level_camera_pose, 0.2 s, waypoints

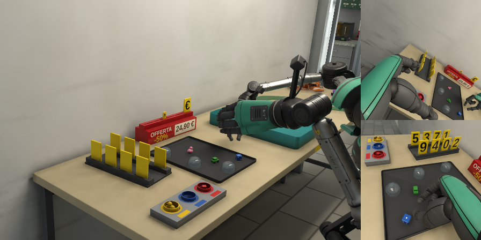R 239 542 1419, 11 87 -49, -97 -2 -25, 6, tips 15 32 125, 15 61 126, 7 44 74, -10 40 66, -21 39 60. L 177 290 920, 7 43 90, 100 -5 -5, 96, tips 15 12 123, 21 -106 124, 4 -106 125, -13 -107 122, -28 -104 102. Base. Camera 1480, 2 32 95, 100 -5 0
R560635605511587451403498475006t500500500i500500500m500500500r500500500l500500500 L544572480507543590600495495096t500500500i500500500m500500500r500500500l500500500 B500500500

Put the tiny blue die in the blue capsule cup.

R563637611512585448403500477006t500501500i499500500 L544573480
